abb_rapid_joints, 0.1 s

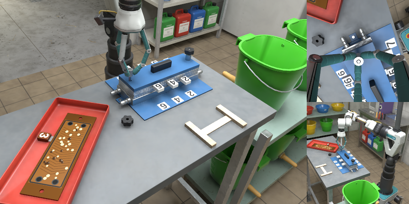R joints 130 75 -110 130 106 -96 -62, 448 -346 105, 0 0 -100, -43 90 0, 13, tips 0 -11 199, 11 7 199, -13 8 199. Torso joints 284. Base. Camera 987 -841 587, -51 58 -63, 72 69 7
MoveAbsJ [130.5,75.2,-109.9,129.7,105.5,-95.8,-61.8], vmax, fine, tool0;
g_MoveTo 13.3;
Set_thumb [0.0,-10.5,198.6];
Set_index [10.8,7.1,198.8];
Set_middle [-13.5,8.0,199.2];
Set_torso [283.8];
Set_base [0.0,0.0,0.0];

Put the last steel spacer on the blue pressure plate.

MoveAbsJ [129.7,75.4,-110.3,130.2,104.6,-95.0,-61.7], vmax, fine, tool0;
g_MoveTo 0.1;
Set_thumb [-1.0,-1.6,195.6];
Set_index [-3.0,0.1,193.6];
Set_middle [3.6,-2.0,192.2];
Set_base [0.1,0.0,0.0];
